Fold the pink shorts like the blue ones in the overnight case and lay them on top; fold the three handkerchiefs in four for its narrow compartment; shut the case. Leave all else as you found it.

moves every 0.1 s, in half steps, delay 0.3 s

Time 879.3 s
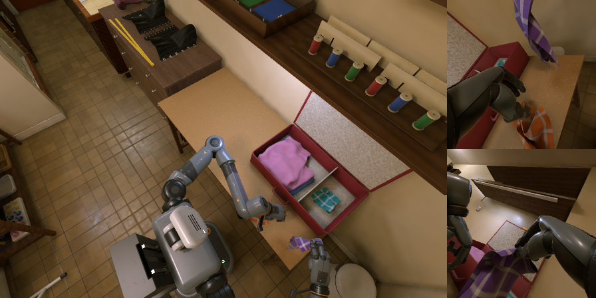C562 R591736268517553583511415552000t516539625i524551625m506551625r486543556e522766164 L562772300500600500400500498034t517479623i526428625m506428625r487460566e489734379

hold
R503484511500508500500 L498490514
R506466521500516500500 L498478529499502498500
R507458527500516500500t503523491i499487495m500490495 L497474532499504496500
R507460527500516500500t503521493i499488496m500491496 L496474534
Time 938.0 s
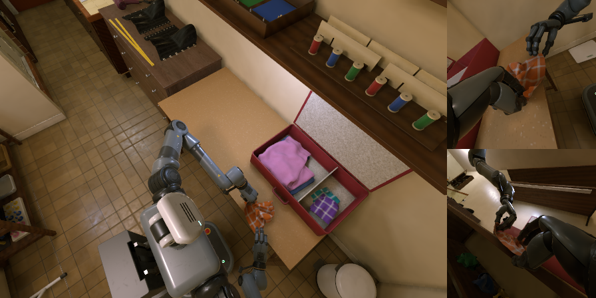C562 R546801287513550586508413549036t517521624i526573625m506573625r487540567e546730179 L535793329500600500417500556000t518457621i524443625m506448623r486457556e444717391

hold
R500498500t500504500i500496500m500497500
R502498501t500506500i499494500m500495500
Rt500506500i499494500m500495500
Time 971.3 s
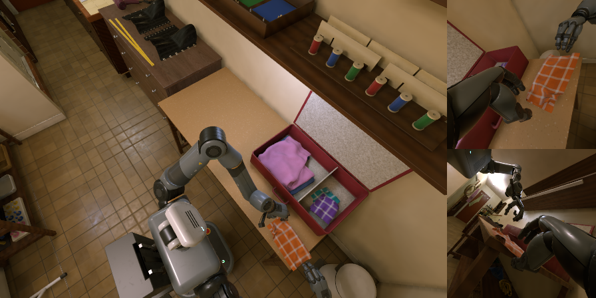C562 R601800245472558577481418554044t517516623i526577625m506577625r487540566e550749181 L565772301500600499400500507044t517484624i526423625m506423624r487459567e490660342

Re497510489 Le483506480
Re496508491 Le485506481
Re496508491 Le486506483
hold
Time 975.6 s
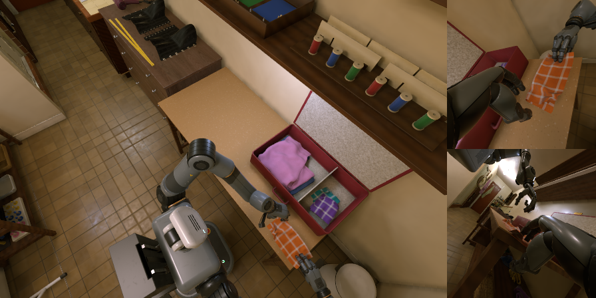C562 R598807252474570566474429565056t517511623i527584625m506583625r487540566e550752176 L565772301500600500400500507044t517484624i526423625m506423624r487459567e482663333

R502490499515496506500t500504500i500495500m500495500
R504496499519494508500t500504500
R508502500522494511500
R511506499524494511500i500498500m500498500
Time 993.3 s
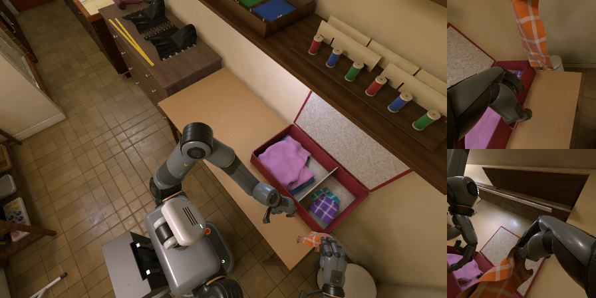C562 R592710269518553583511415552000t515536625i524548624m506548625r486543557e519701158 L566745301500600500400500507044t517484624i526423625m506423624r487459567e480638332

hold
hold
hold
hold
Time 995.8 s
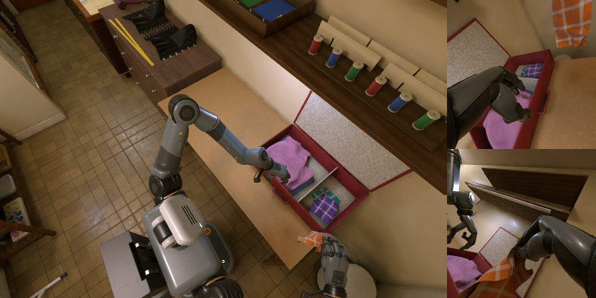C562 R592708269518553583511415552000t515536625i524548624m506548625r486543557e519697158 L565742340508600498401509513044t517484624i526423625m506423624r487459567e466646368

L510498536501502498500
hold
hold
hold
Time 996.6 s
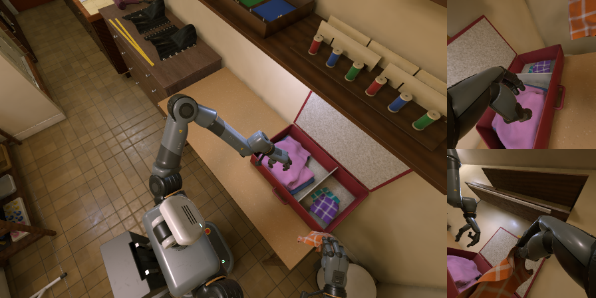C562 R592708269518553583511415552000t515536625i524548624m506548625r486543557e519697158 L568741356510599498402510515044t517484624i526423625m506423624r487459567e464649371

Re505470506
Re501472502
Re503472505
Re503470505
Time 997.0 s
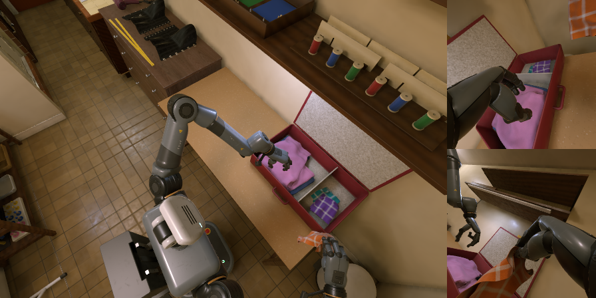C562 R592708269518553583511415552000t515536625i524548624m506548625r486543557e519692158 L568741356510599498402510515044t517484624i526423625m506423624r487459567e464649371

Re501472504
R499500502e501476504
Re504478507
R505500506
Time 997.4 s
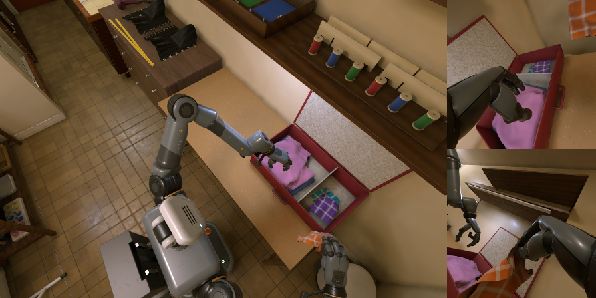C562 R592708269518553583511415552000t515536625i524548624m506548625r486543557e520685159 L568741356510599498402510515044t517484624i526423625m506423624r487459567e464649371

R521498521493500502500 L504500501
R536496533487500502500 L508500502
R541498537484500504500t504525491 L508502502
R541498537486500504500t505528489i499489495m500489494 L508502502
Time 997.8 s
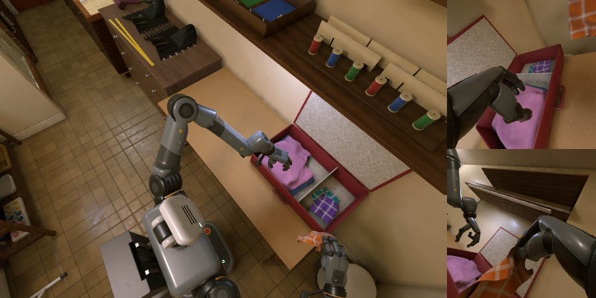C562 R593708270518553583511415552000t515536625i524548624m506548625r486543557e521681160 L568741356510599498402510515044t517484624i526423625m506423624r487459567e464649371

R539494536487500502500t504525491i499490496m500491495 L506500500
R539494536487502502500t505528489i499489495m500489494 L506498500
R539496536485502502500t505532487i499487494m500487493 L506498500502500501500
R539498538487504502500t506535484i499485493m500486491 L506500500
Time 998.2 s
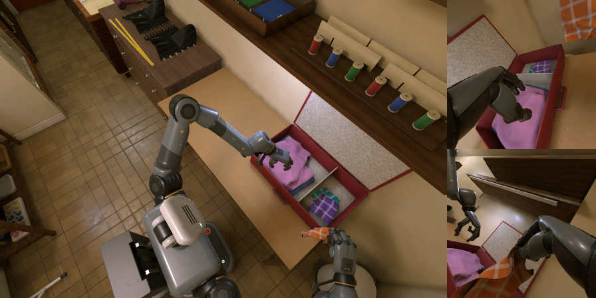C562 R601708277516562577513422561000t515537625i524548624m506548625r486543557e532680165 L570741356510599498402510515044t517484624i526423625m506423624r487459567e466648370

R534498539493508502500 L508500500
R529498542496512501500m500486492 L508500500
R529498542496514499500t505531487i499487494m500487493 L509500498
R529498542498514499500t506534485i499485493m500486492 L509500498
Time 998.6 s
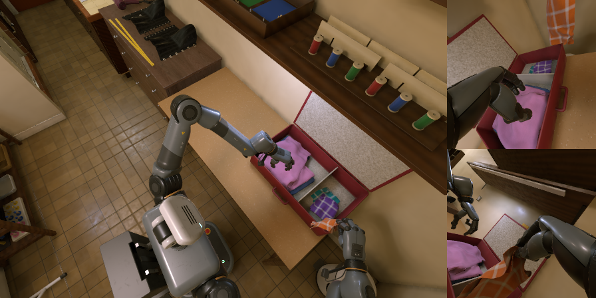C562 R610707285515570569515429569000t515537625i524548624m506548625r486543557e542680171 L571741356510600499402510516044t517484624i526423625m506423624r487459567e468648369

R531498542498514499500t507538482i499484492m500484491 L508500500
R531498542496516499500t507541480i499482491m500483490 L508500500
R529498542496516501500 L509500498
R525502543496514501500m500483489 L509498498
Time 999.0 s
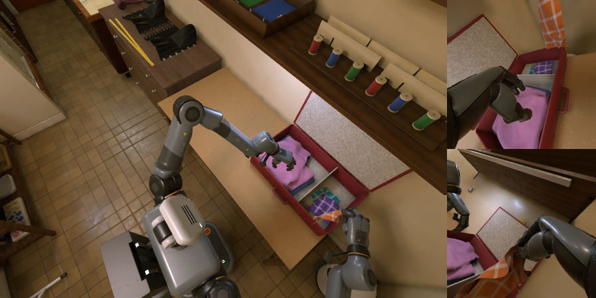C562 R617707295521572566522431569000t515537625i524548624m506548625r486543557e550680177 L573741356510600499402510516044t517484624i526423625m506423624r487459567e470648367

R524506538498518499500e537588523 L508498500
R526506533501522498500e533604524 L510500501
R530510527502526499500e530594534 L509500498
R528508533502526499500 L509498496501500498500
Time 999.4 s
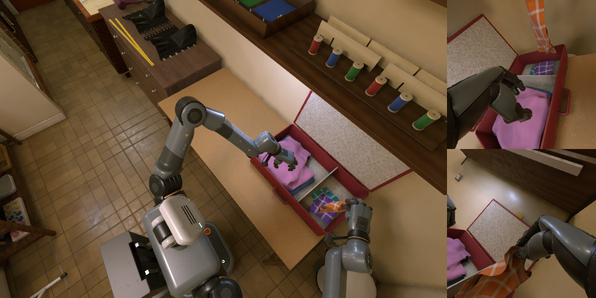C562 R623708305527575561530433568000t514537625i524548624m506548625r486543557e557686183 L575741355510600499402510515044t517484624i526423625m506423624r487459567e472647366

R526510539503526497500 L509498498
R523510544503526497500 L508500502
R525512543501526498500 L508500500
R524510538501524498500 L509500496
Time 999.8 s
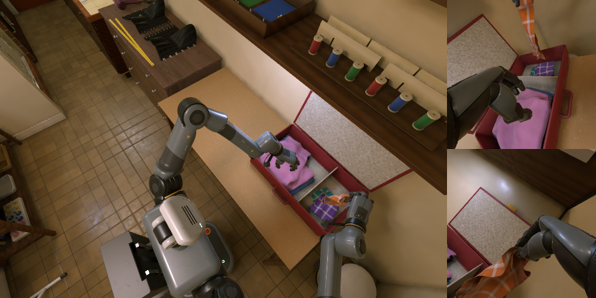C562 R630710311537574556542433561000t515538625i524548624m506548625r486543557e564706190 L578741355510599499402510516044t517484624i526423625m506423624r487459567e474648366

R512504522501514498500 L507498498
R502500509t507540480
Rt506534485i499485493m500486492
Rt505527489i499489495m500490494r500500499
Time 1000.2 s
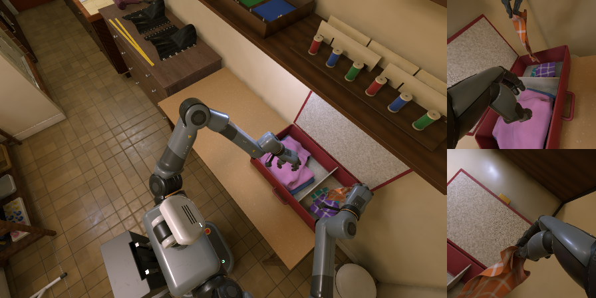C562 R636712320548573548552432552000t515538625i524548624m506548624r486543557e568718203 L579741355510599499402511515044t517484624i526423625m506423624r487459567e475648365

Rt504522492i499491496m500492496
hold
L500502500
L499502502
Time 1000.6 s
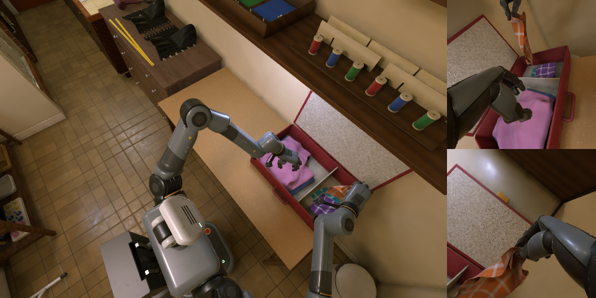C562 R636712321549573547552432551000t515537625i524548624m506548625r486543556e569719205 L580741355511599499402511515044t517484624i526423625m506423624r487459567e476647364

Rr500500501
hold
hold
hold
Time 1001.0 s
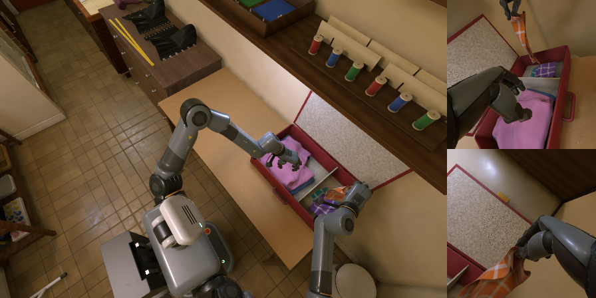C562 R636713321549573547552432551000t515537625i524549624m506548625r486543556e569719205 L580741355510599499402511515044t517484624i526423625m506423624r487459567e476648364

hold
hold
hold
R507518506500504500500 L504500499
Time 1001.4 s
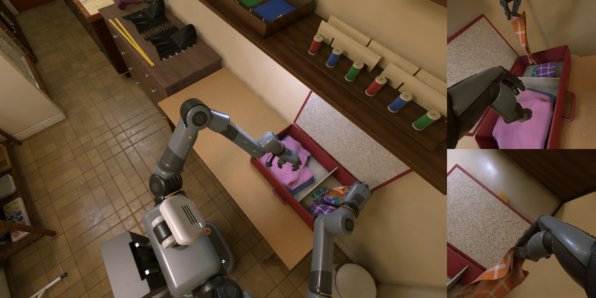C562 R636713321549573547552432551000t515537625i524549624m506548625r486543557e569719205 L580741355511599499402511515044t517484624i526423625m506423624r487459567e476648364

R513534512499508502500 L507498498
R515542513499508502500 L509498498
R515542513500508500500 L511500499e512498489
R515540513500508500500 L511500499e501512511
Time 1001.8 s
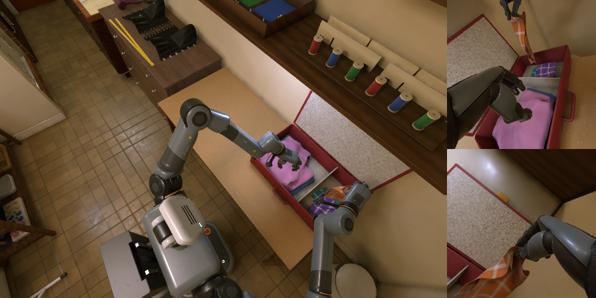C562 R637714322550573547553432550000t515537625i524549624m506548625r486543557e569720206 L580741355511599499402511516044t517484624i526423625m506423624r487459567e477648364

R515540513499508502500 L509500498e490526533
R514542515499508502500 L506502502e490528535
R513538514500508500500 L504502501e491522524
R508524509 L502502501e492512512
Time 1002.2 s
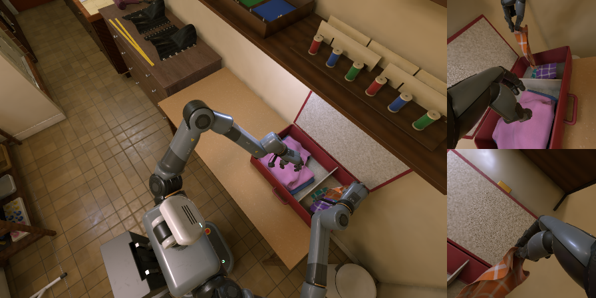C562 R640723324552574543557432547000t515537625i524549624m506548625r486543557e568726211 L583741354511599499402511516044t517484624i526423625m506423624r487459567e479648362

Le494502507
Le495500503
hold
hold
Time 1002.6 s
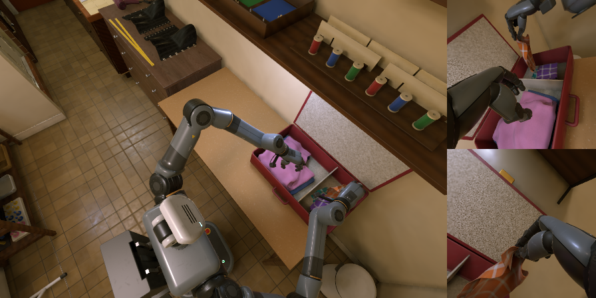C562 R643731327553574540559433545000t515537625i524549624m506548625r486543557e567731216 L584741355512599499402512515044t517484624i526423625m506423624r487459567e478652367

hold
hold
hold
L496500499
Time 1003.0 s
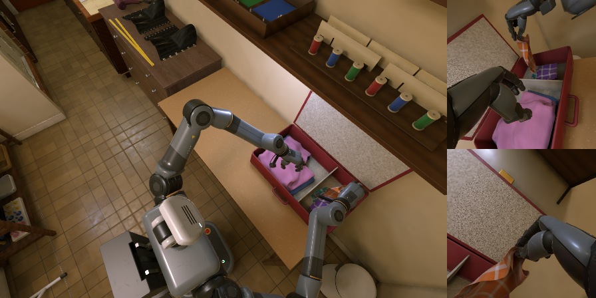C562 R643731327554574541559433544000t515537625i524549624m506548625r486543557e567731216 L584741354512599498402512515044t517484624i526423625m506423624r487459567e478652367

Le495492496
R500500500 L498500499
hold
hold
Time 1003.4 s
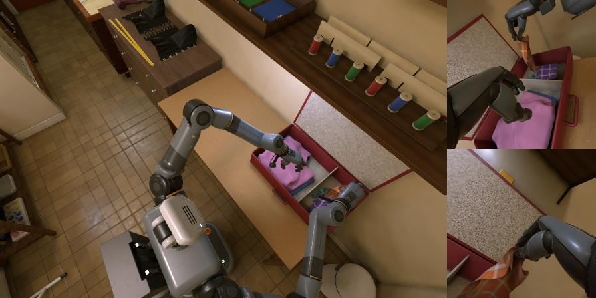C562 R643731327553574541559433544000t515537625i524549624m506548625r486543557e567731216 L584741354512599498402512515044t517484624i526423625m506423624r487459567e478652368

hold
hold
hold
hold
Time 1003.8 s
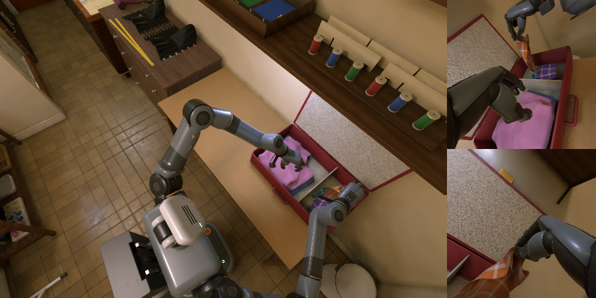C562 R643731327554574541559433544000t515537625i524549624m506548625r486543557e567731216 L584741354512599498402512515044t517484624i526423625m506423624r487459567e478652367

hold
hold
hold
hold
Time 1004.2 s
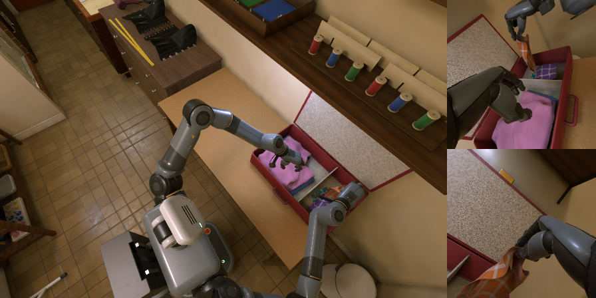C562 R643731327554574541559433544000t515537625i524549624m506548625r486543557e567731216 L584741354512599498402512515044t517484624i526423625m506423624r487459567e478652367

hold
hold
hold
hold
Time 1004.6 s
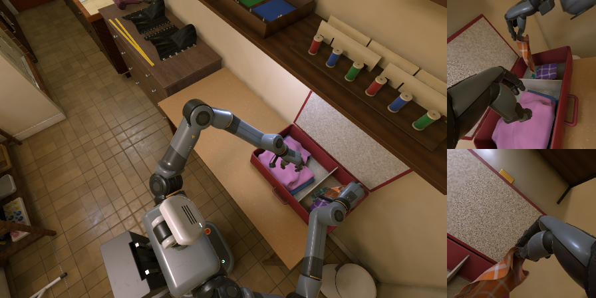C562 R643731327553574541559433544000t515537625i524549624m506548625r486543557e567731216 L584741354512599498402512515044t517484624i526423625m506423624r487459567e478652367

hold
hold
hold
hold
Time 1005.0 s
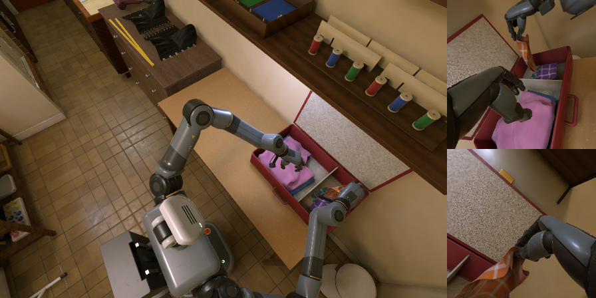C562 R643731327553574541559433544000t515537625i524549624m506548625r486543557e567731216 L584741354512599498402512515044t517484624i526423625m506423624r487459567e478652367

hold
hold
hold
hold
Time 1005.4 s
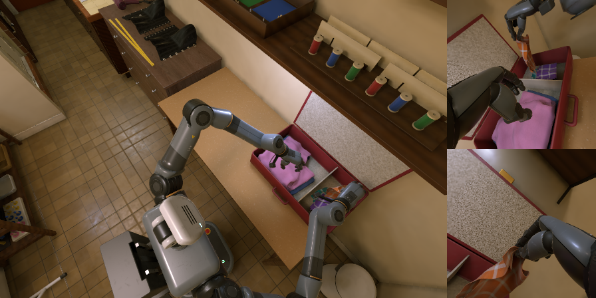C562 R643731327553574541559433544000t515537625i524549624m506548625r486543557e567731216 L584741354512599498402512515044t517484624i526423625m506423624r487459567e478652367

hold
hold
hold
hold
hold
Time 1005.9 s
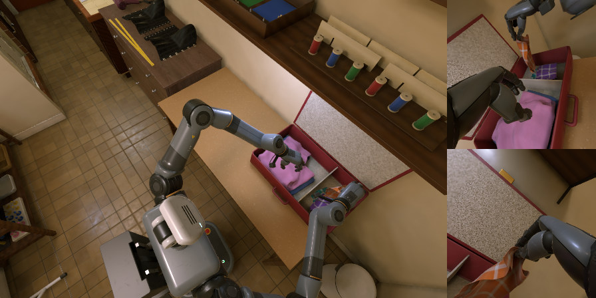C562 R643731327553574541559433544000t515537625i524549624m506548625r486543557e567731216 L584741354512599498402512515044t517484624i526423625m506423624r487459567e478652367

hold
hold
R496508499498500501500
R494516500
R494518500499500502500
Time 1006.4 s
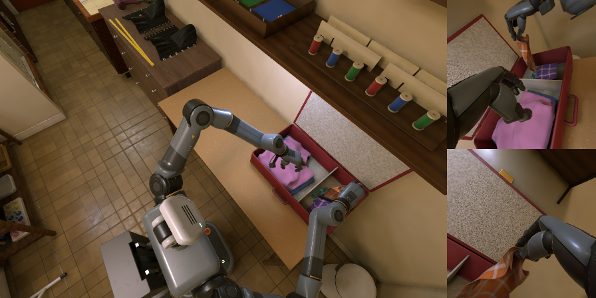C562 R643731327554574541559433544000t515537625i524549624m506548625r486543557e567731216 L584741354512599498402512515044t517484624i526423625m506423624r487459567e478652367

R494518500499500504500
R494518500497500503500
R492520500497500503500
R489516495497500503500
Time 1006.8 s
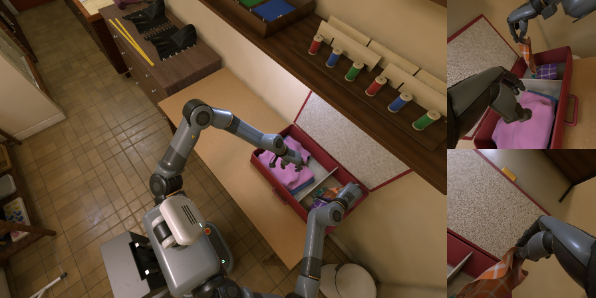C562 R642734327552575540560434545000t515537625i524549624m506548625r486543557e567732216 L584741354512599498402512515044t517484624i526423625m506423624r487459567e478652367

R484514489496500505500
R481512486496500505500
R481512488494500505500
R482512489494500505500
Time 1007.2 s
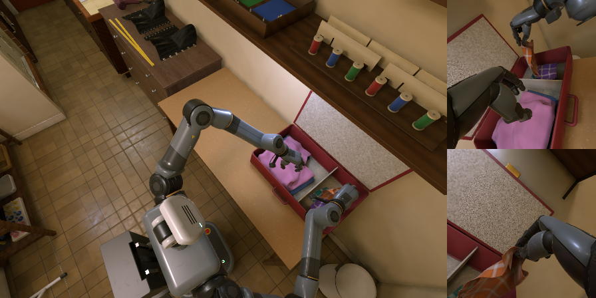C562 R640738326550578538562437547000t515537625i524549624m506548625r486543557e566733215 L584741354512599498402512515044t517484624i526423625m506423624r487459567e478652367

R483512487496500507500
R483512487496500507500
R481512488496500505500
R482514489496500505500
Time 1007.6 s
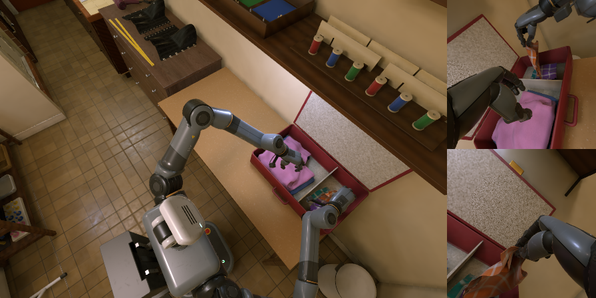C562 R636741323547581535565441549000t515537625i524549624m506548625r486543557e566732212 L584741354512599498402512515044t517484624i526423625m506423624r487459567e478652367

R484516489496500505500
R486518490494500505500e500494487
R486516490494500505500e500492487
R486514490496500505500e497496489
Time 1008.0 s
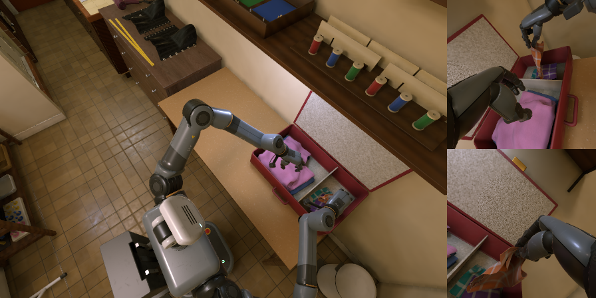C562 R632744320544584533567445550000t515537625i524549624m506548625r486543557e565732209 L584741354512599498402512515044t517484624i526423625m506423624r487459567e478652367

R484516489496500505500e497500489
R484518489496500505500e497500489
R484516489496500505500
R486516490496500505500
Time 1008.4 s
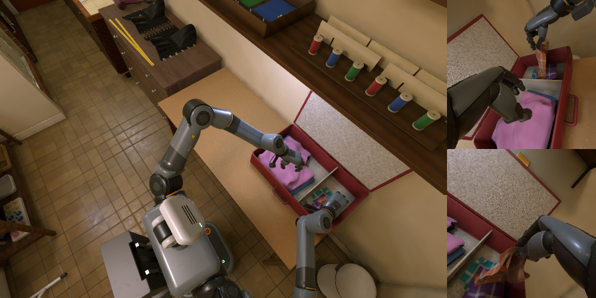C562 R628748318541586530569449552000t515537625i524549624m506548625r486543557e564732206 L584741354512599498402512515044t517484624i526423625m506423624r487459567e478652367

R486516490496500505500
R484516489496500505500
R484516489496500505500
R486518490496500505500
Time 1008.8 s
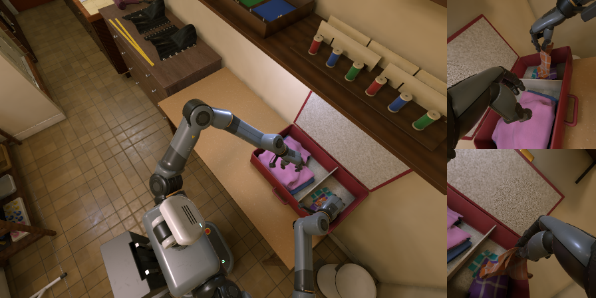C562 R625752315537589528571454553000t515537625i524549624m506548625r486543557e564732203 L584741354512599498402512515044t517484624i526423625m506423624r487459567e478652367

R486518490494500505500
R486520490494500507500
R486520492496500507500
R486518492496500507500
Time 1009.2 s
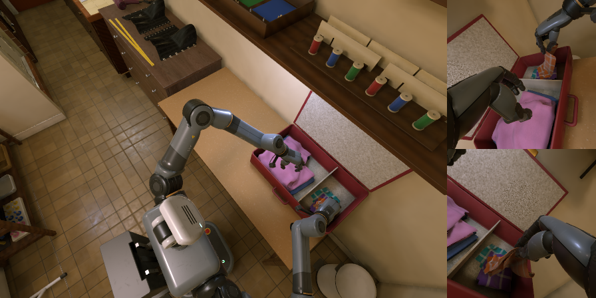C562 R622756313534591525573458554000t515537625i524549624m506548625r486543557e563732201 L584741354512599498402512515044t517484624i526423625m506423624r487459567e478652367

R486518490494500507500
R488520490494500505500
R488520492496500505500
R486518492496500507500
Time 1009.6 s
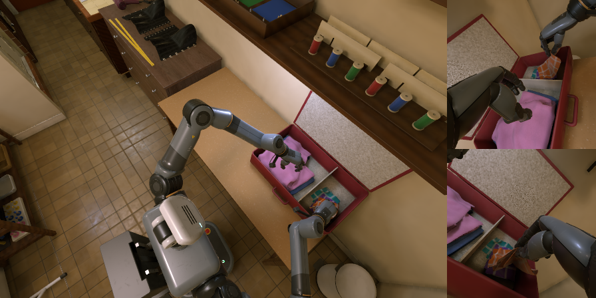C562 R619760311529593522575463556000t515537625i524549624m506548625r486543557e562732200 L584741354512599498402512515044t517484624i526423625m506423624r487459567e478652367

R486518490494500507500
R486518490494500507500
R488516490496500505500
R493510494
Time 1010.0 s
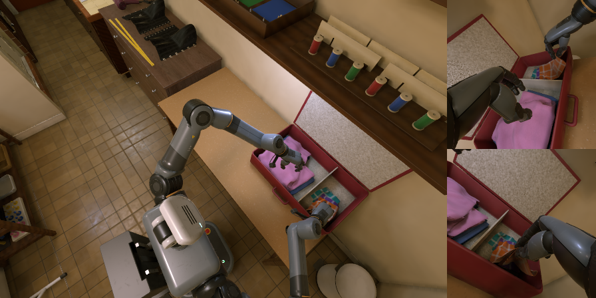C562 R616764309525595519576469557000t515537625i524549624m506548625r486543557e561732198 L584741354512599498402512515044t517484624i526423625m506423624r487459567e478652367

R496504499499500502500
hold
hold
hold
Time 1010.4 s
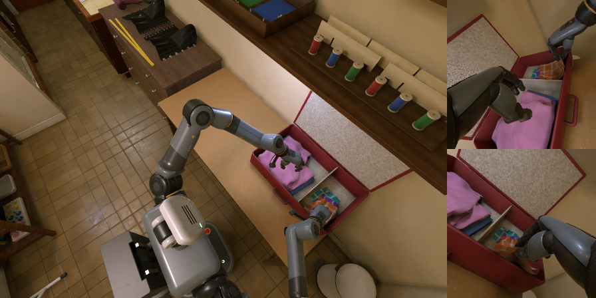C562 R614768307522596516577472558000t515537625i524549624m506548625r486543557e561732197 L584741354512599498402512515044t517484624i526423625m506423624r487459567e478652367

R506506500498498501500
R510514501494496505500e508488507
R512516503496496507500
R514516502496498507500
R512516501494496507500
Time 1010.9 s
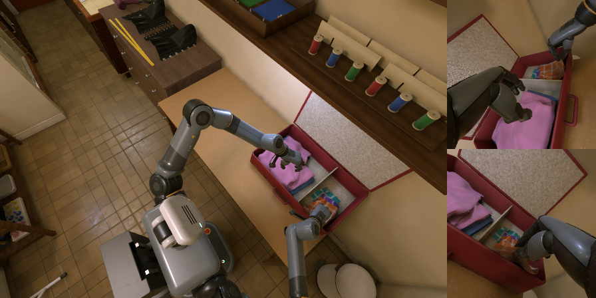C562 R614768307521596516577474558000t515537625i524549624m506548625r486543557e561732198 L584741354512599498402512515044t517484624i526423625m506423624r487459567e478652367

R512514503494496507500
R515512506494498507500
R518508509494498507500
R522506511496496505500
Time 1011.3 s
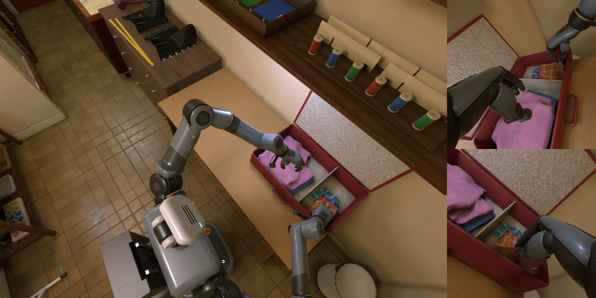C562 R616772307516598512576480561000t515538625i524549625m506549625r486543557e563730200 L584741354512599498402512515044t517484624i526423625m506423624r487459567e478652367

R522506511496496505500
R522506511494498505500
R521504512494498505500
R519506512496498505500
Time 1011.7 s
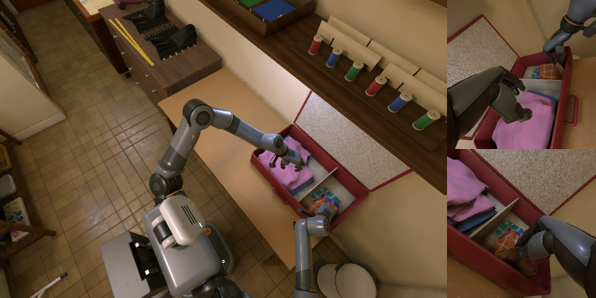C562 R620774309510599509576486564000t515538625i524549625m506549625r486543557e565729204 L584741354512599498402512515044t517484624i526423625m506423624r487459567e478652367

R522506511496498505500
R521506512494498505500
R519504512494498505500
R519506512496496505500
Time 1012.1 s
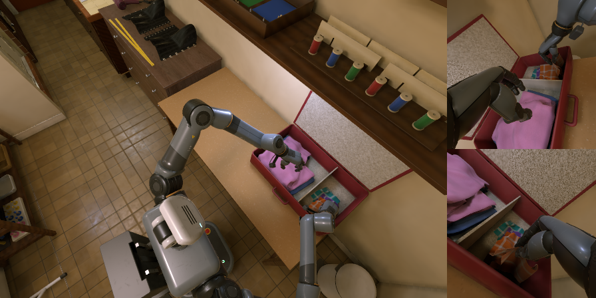C562 R625776312506600505575492565000t515538625i524549625m506549625r486543557e567728210 L584741354512599499402512515044t517484624i526423625m506423624r487459567e478652367

R520508510497498503500m500491495
R519508512497498503500
R519508512497498503500
R519508514497498503500
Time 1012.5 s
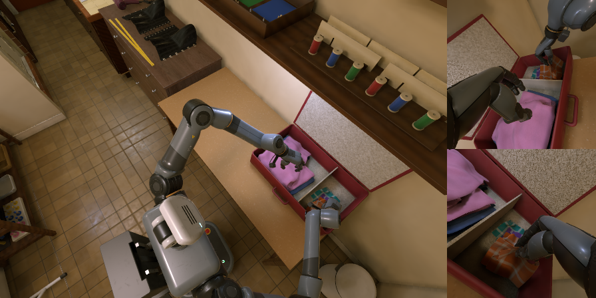C562 R629777314502600502574498567000t515538625i524549625m506549625r486543557e569727217 L584741354512599499402512515044t517484624i526423625m506423624r487459567e478652367

R519508512497498503500
R521508512497498503500
R519510514495498503500
R519508514495498503500
